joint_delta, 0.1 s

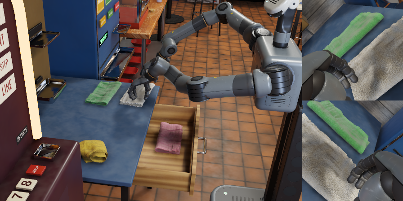R joints 92 78 -119 83 -82 25 -157, 629 -342 817, -3 0 -100, 100 1 -3, 39, tips 17 19 124, 26 74 124, 6 75 124, -15 74 121. L joints 75 11 -79 66 44 -64 70, 654 -142 813, -3 2 -100, -98 19 3, 38, tips 17 -19 123, 26 -74 125, 6 -74 125, -15 -74 121. Torso joints 572. Base. Camera 403 1498 1705, 10 -87 -48, -99 -14 3

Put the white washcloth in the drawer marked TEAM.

R501500499501497499503501t500500500i500501500m500500500r500501500 L497504500506494502505499t500501500i500500500m500500500r500500500 B500500500
